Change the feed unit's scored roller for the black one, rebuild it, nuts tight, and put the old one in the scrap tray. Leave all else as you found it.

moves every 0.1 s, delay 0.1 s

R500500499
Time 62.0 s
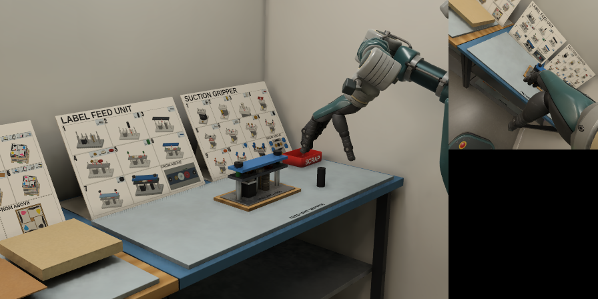C515 R558588581501600500419500559096t515488623i521606624m504606625r487607622l472604602e600536646

R500498499
R500493499e500494501
R501486499e500486500
R501480498e500480500
R501476498e501478500
R500473499e501477500
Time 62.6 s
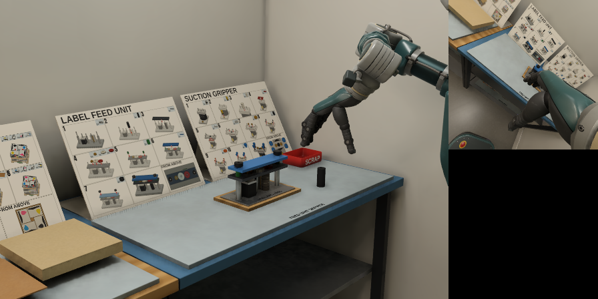C515 R558583581501600500419501559096t515488623i521606624m504606625r487607622l472604602e600531646

R500474499e501477501
R500477499e500478500
R501479499e500479500
R501479499e500479500
R500479499e500479500
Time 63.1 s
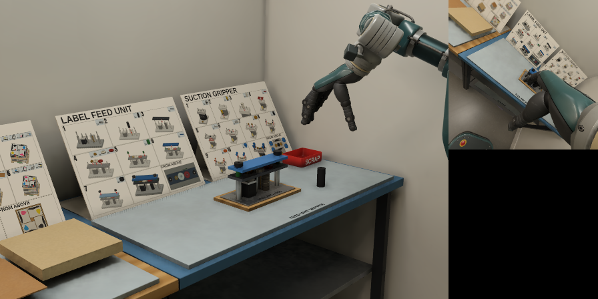C515 R558569581501600500419501559096t515488623i521606624m504606625r487607622l472604602e601517646

R500479498e500479500
R500479498e500480500
R501480498e500481501
R501479499e500480501
R500478499e500479501
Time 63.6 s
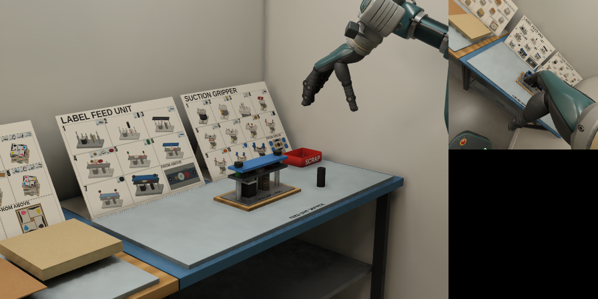C515 R558558581501600500419501559096t515488623i521606624m504606625r487607622l472604602e600506646

R500479499e500479501
R500484498e499481501
R501490498e499487501
hold
hold
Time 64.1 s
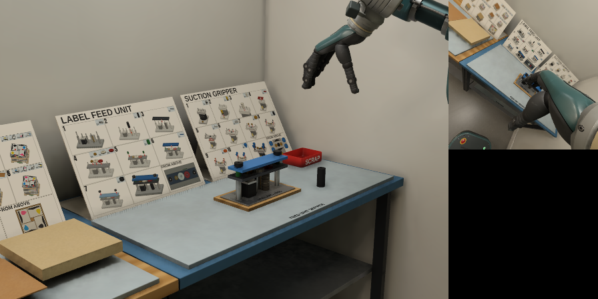C515 R558550581501600500419501559096t515488623i521606624m504606625r487607622l472604602e600498646

R500499499
hold
hold
B501501499
B508507496
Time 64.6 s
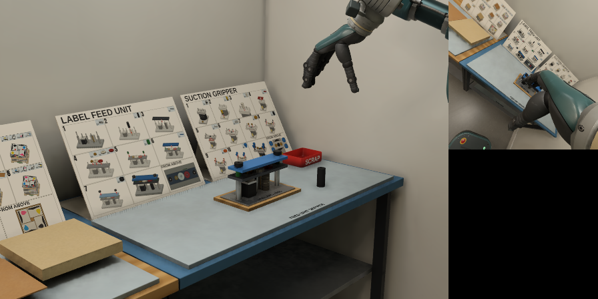C515 R558550581501600500419501559096t515488623i521606624m504606625r487607622l472604602e600498646

B519516490
B532526484
B541533480
B546537478
B547538477
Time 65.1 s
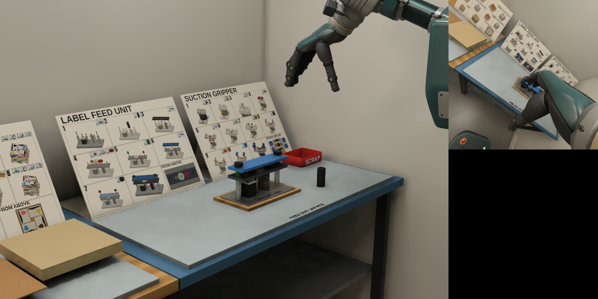C515 R541550584501600500422500563096t515488623i521606624m504606625r487607622l472604602e584498648

B544536478
B537530481
B527522486
B516512492
hold
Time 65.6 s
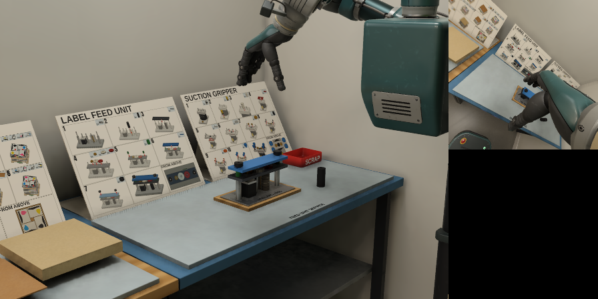C515 R518550591501600500427501568096t515488623i521606624m504606625r487607622l472604602e567498651

hold
hold
hold
hold
hold
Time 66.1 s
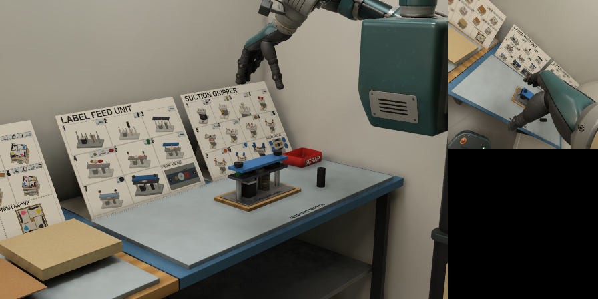C515 R519549591501600500427500568096t515488623i521606624m504606625r487607622l472604602e568498651

hold
hold
hold
hold
R500502497499500500500
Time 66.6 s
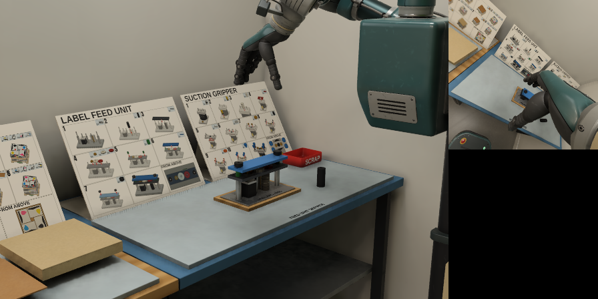C515 R518550591501600500427501568096t515488623i521606624m504606625r487607622l472604602e568498651

R500504495496500499500
R500507491493500498500e500506503
R500510488489501497500e500507503
R500513483486502496500e500509505
R501514480483502496500e499514505
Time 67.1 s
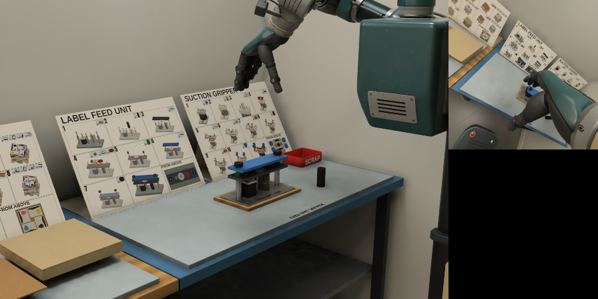C515 R518553587504599488428512568096t515488623i521606624m504606625r487607622l472604602e567501653

R501515476480502495500e500517507
R501514472476504494500e500519508
R501513468473506493500e500521508
R501510466471507492500e500523507
R500506464468509490500e502525509
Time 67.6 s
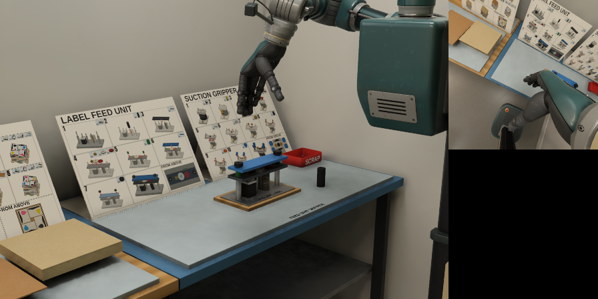C515 R519560572512585449436547561096t515488623i521606624m504606625r487607622l472604602e567511656

R498501463465511489500e503529510
R495496463462514488500e503530508
R492490466460516486500e505533509
R487484470459518484500e505533507
R482478476458520483500e506536506
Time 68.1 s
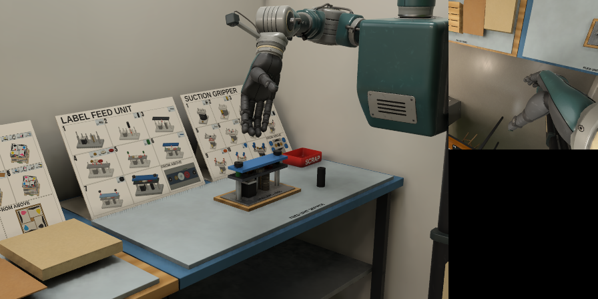C515 R517556552508532406464589527096t515488623i521606624m504606625r487607622l472604602e568526660

R477475484457522482500e508537506
R473472493456524481500e509536504
R471471502456525479500e511537504
R471469511456524479500e511535502
R473470519455523479500e513535502
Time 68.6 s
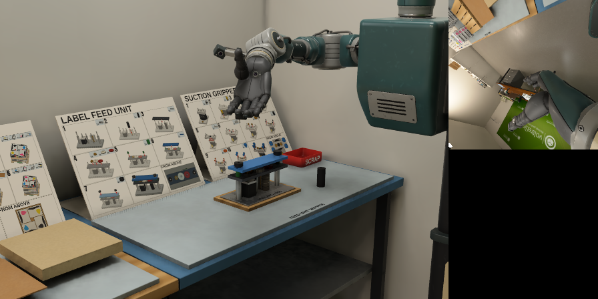C515 R502540547466463414497592461096t515488623i521606624m504606625r487607622l472604602e572543662

R476470526455522479500
R481472532454520480500
R485473538454519481500
R488476545453518482500e514529498
R490480551452517483500e513528496
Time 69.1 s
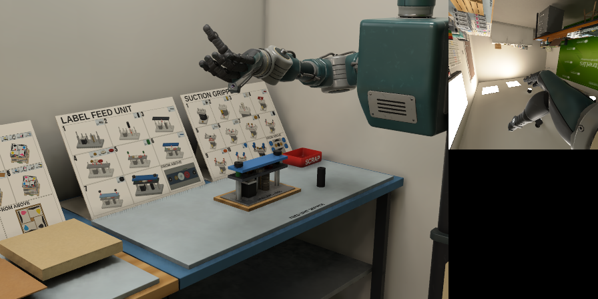C515 R489524566423439479497536407096t515488623i521606624m504606625r487607622l472604602e579557662

R490487558451517484500e512529494
R488496565450517484500e511526493
R487507570450518484500e510525492
R488518573450519484500e508524490
R491530573450521484500e507523490
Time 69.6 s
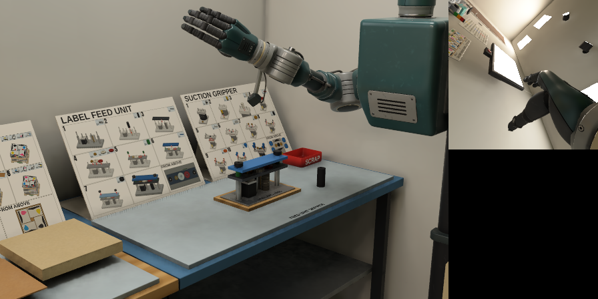C515 R482522598413473540470464412096t515488623i521606624m504606625r487607622l472604602e584567660

R494540571451522484500e506521490
R499549566453522484500e505520489
R505556559455522484500e506519489
R511559550457522484500e505517489
R515558539460522484500e503515489
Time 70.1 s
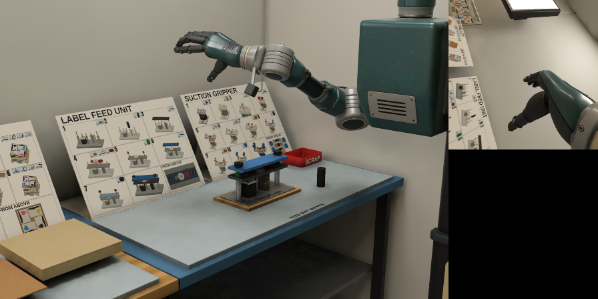C515 R481551638441553561428432489096t515488623i521606624m504606625r487607622l472604602e588580654

R519556529464520484500e503514489
R521553521467519485500e503512490
R523548513471517486500e503511491
R523541507474515487500e503510492
R522534503478513488500e502508493
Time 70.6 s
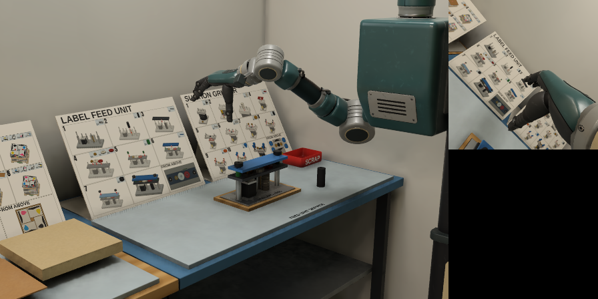C515 R492578650476591533419462545096t515488623i521606624m504606625r487607622l472604602e590585650

R519528500482511489500e502506494
R516522498485508491500e501505495
R513517497488506493500e501504496
R510511498492505495500
R506506498496503497500
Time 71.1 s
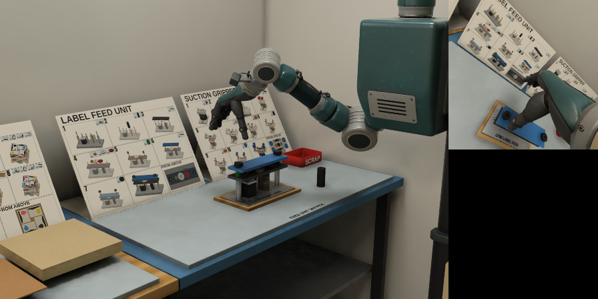C515 R503593649498600503426497567096t515488623i521606624m504606625r487607622l472604602e592589647

hold
hold
R500500499500500500500
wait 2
R500499498
hold
R500498496
hold
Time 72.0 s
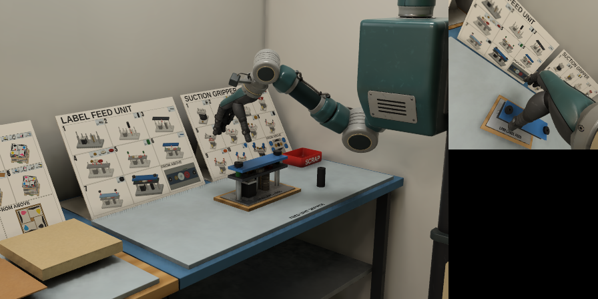C515 R504594649500600500427500568096t515488623i521606624m504606625r487607622l472604602e592589646

hold
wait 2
Ri499500500m500491500r500498500
Ri497500500m500470494r500475500l501490505
Ri495500500m501447474r501445484l504460505
Ri495500500m502450454r502441459l507438483
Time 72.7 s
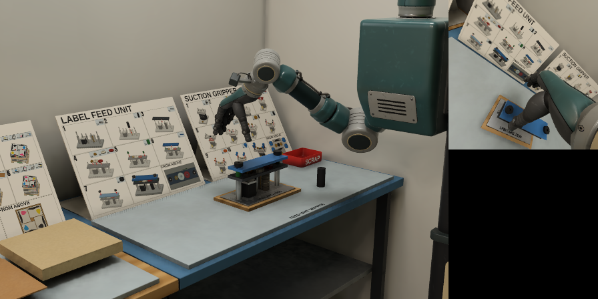C515 R504594649500600500427500568096t515488623i520606624m504594624r487599622l472602603e592589646

Rm502471458r502463446l506449456
Rr501488463l503477457
Rm500499492r501499485l500498474
Rr500501497l500500494
Rm500500499r500500498l501500498
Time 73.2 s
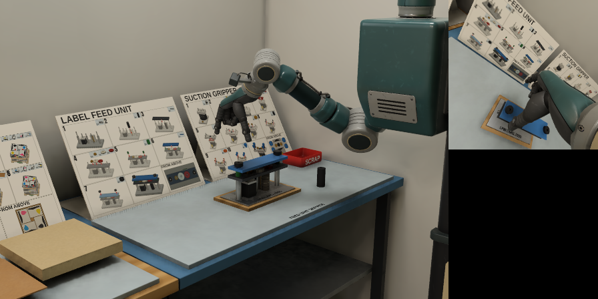C515 R504594649500600500427500568072t515488623i515605624m506544575r490540568l478539563e592589646

Rl501500498
Rl501500498
Rl500500499
hold
Rl500501499
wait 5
R505507498
R510516498t500503501i500492502
R512524498t500508502i500486502
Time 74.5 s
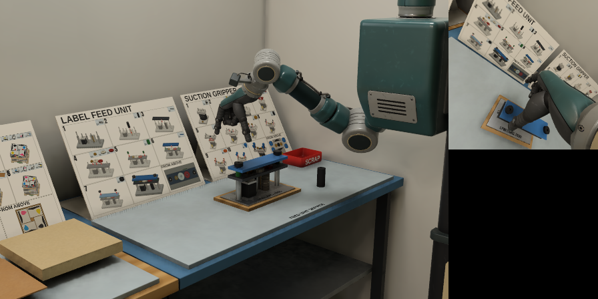C515 R505596648500600500427500568072t515488623i515605624m506544574r490540566l479539559e595591646

R510526497500500499500t500511501i500484501
R506523497t500512501i500488500
R502517498t500510500i500489500
R500509499t500510500i500488500
Rt500510500i500488500
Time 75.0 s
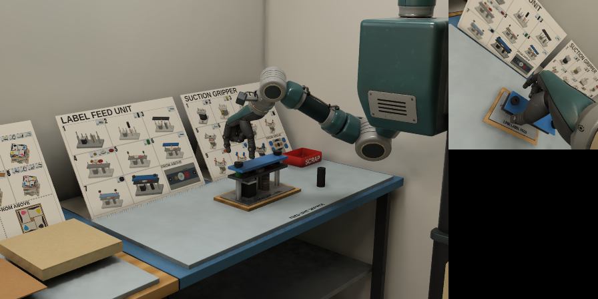C515 R509607648501600500427501568045t515503625i515583626m506544574r490540566l479539559e601595644

Rt500509500i500490500
Rt500509500i500495500
Rt500509500i500497500
Rt500509500
Rt500510498i501487497m500500499r500500499
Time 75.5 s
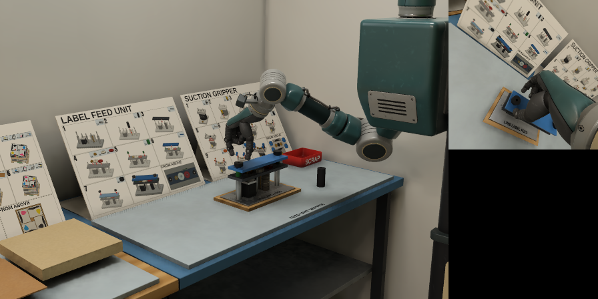C515 R509607648501600500427501568025t515518625i515572626m506544574r490540566l479539559e601595644

Rt500501500i500499500m500499500r500500501
Rt500501500m500500501
Rm500500501r500500501
R500500499
hold
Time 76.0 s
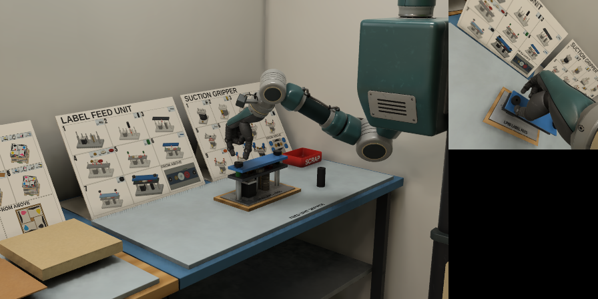C515 R509607648501600500427501568019t515523625i515570626m506544575r490540566l479539559e601595644

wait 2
R500504499
R500508500500501501500
R500513500
R500515500
R500511499
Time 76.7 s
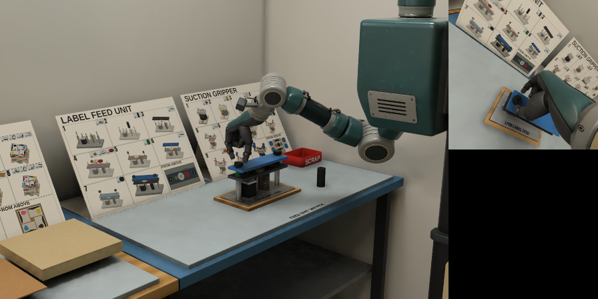C515 R509612649500600500428500569019t515523625i515570626m506544575r490540566l479539559e603597643

R500505499
hold
hold
Rt500504500i500497500
Rt500506500i500495500
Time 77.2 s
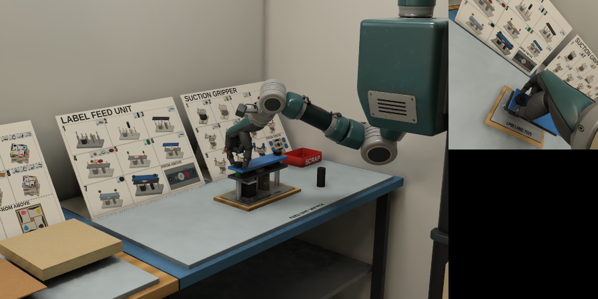C515 R508614649500600500428500569019t515523625i515570626m506544575r490540566l479539559e603597642

Rt500506500i500494500
Rt500501500i500494500
Ri500494500
Rt500504499i500496499m500500499r500500499
R500500498t501511497i501492497m500500498r500501498l500500499
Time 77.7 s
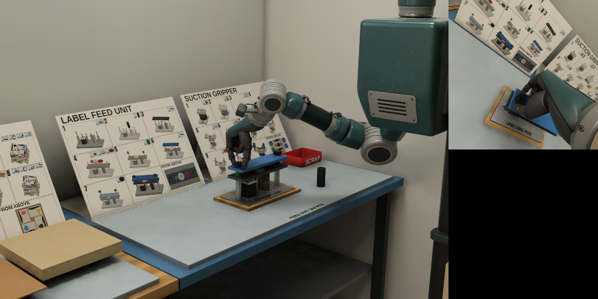C515 R508614649500600500428500569013t515526625i515564626m506543575r490540566l479539559e603597642

Rt501517496i502488496m500500497r500500497l500500497
Rt501517496i502487496m500500497r500500497l501500497
Ri502486496m500500497r500500497
Rt502513496i502488496m500500497r500500497l501501498
Rt501508498i501492498m500500497r500500497l500500498
Rt501506498i501494498m500500497r500500497l500500498
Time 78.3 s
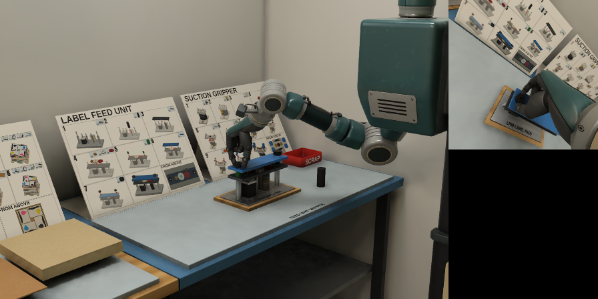C515 R509614649500600500428500569010t515529624i515564625m506544570r490540561l479540555e603597642

Rt501507498i501493498m500500497l500500498
R500499499500499500500t501508498m500500497r500501498l500501498
R500499499500498500500
R500499499501497500500
R500499498501494500500m500501499r500501499
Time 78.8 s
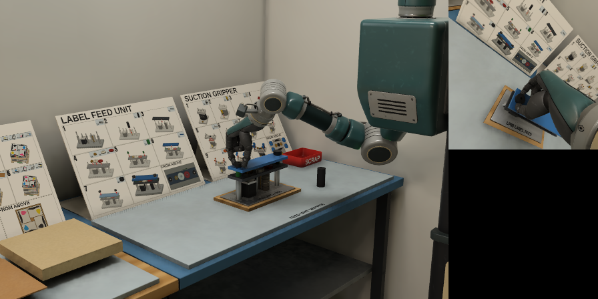C515 R509614649500600500427500568011t515528624i515564625m507544566r490541558l478541553e603597643

R499499498500480500500e511492515
R499499498500463499500
R500499499500452500500t501509498i501492498r500501499
R500499499500448500500t500510498i501491498m500500499l500501499
R500498499500447500500t499511497i501489497
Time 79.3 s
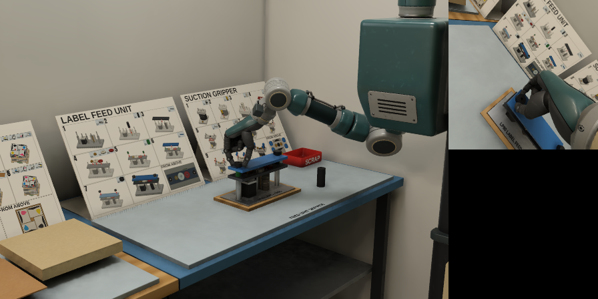C515 R508614648501600500404501528011t517528624i515564625m507545565r490542557l478541552e609592651

R500498499500447500500t499513497i502488497m500500499r499501499
R500499499499448501500t498514496i502486496m500500499
R500499499499448501500t499516495i503485495
R500499499500447500500
R499499498500446500500
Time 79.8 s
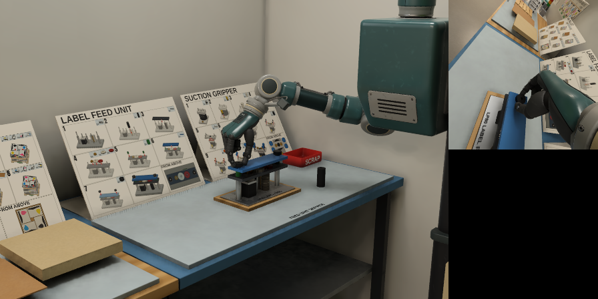C515 R509614648500600500427500432010t517529624i516563625m507545563r489543556l478542551e602579661

R499499498500446500500t498515496l500500499
R500499498500447500500
R500499497500447499500
R500499497500450499500t499512497i501489497e455467491
R500499498500469500500t500504499i500496499e473472498
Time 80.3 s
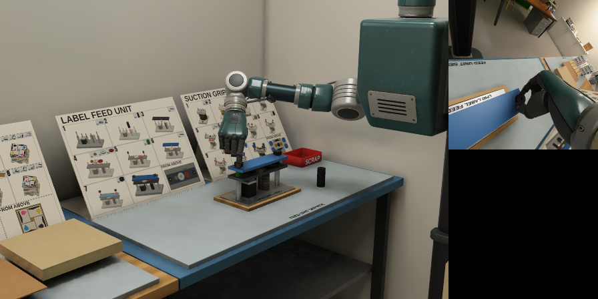C515 R509614648500600500512500401010t517529625i516562625m507545563r489543556l478542551e579566658

R500498498500494500500t500500499i500501500
R500499499500523500500t499499500i500502500e519501512
R500499499500545499500t499499500i500502500
R501499500500556499500t499499500i500503500
R501499499500558500500t500497500i500504500m500500502r500499501l500500501
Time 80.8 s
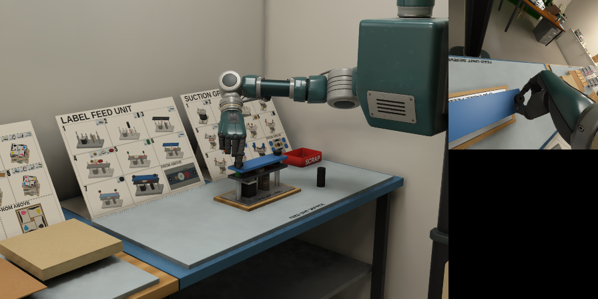C515 R508614648500600500498500400014t516526625i516565625m507545563r489543556l478542551e585565663

R501499498500557501500m500499506r500500503l500499503e551514511
R501499499500556501500t499498500i499503500r500498506l501497504
R500500499499554501500m500500506r500499503l501499504
R500501498499551501500m500500506r501497504
R500500498500550500500m500499504r501498503l501500502
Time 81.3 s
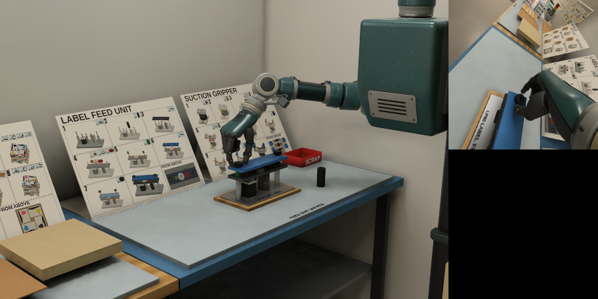C515 R509614649501600500410501456019t516524625i515570625m507544570r490541561l478540555e611572668

R500500499500550500500m500500502r500499503l500500502
R500500499500551501500m499500501r500500502
R500501499500554500500l500500502
R500500499501557500500m500500501r500501502
R500500499501558499500
